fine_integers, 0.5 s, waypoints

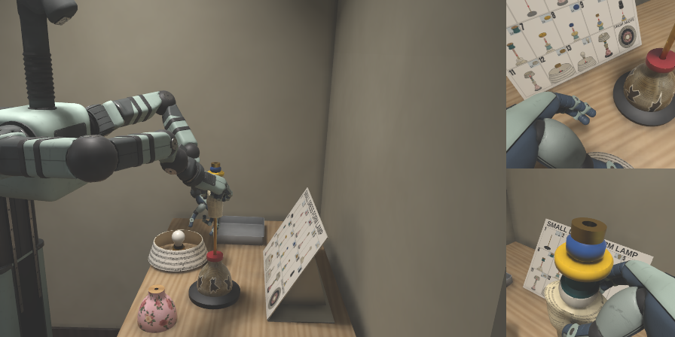R 499 107 1048, -10 59 -80, 99 17 0, 41, tips 12 10 104, 20 64 105, 6 63 105, -8 36 47. L 411 265 869, -23 -56 -80, -92 -13 36, 62, tips 13 -2 104, 20 -77 105, 5 -76 105, -8 -34 55. Base. Camera 779 -995 1457, -15 95 -27, 99 16 3
49927,10650,104810,-16745,-19878,-5485,4079,1185,1032,10441,1970,6439,10549,558,6302,10545,-847,3564,4708,41139,26512,86909,19794,-15432,2273,6193,1283,-181,10406,2003,-7651,10542,545,-7618,10505,-819,-3402,5500,0,0,0

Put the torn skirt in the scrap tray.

48895,5409,111893,-15997,-20404,-5180,2577,1485,2832,10141,1875,5483,10406,458,5302,10245,-847,3664,4708,45985,21448,86289,17277,-14873,7604,6235,1273,-97,10401,2000,-7670,10540,541,-7636,10506,-819,-3397,5461,3,1,1
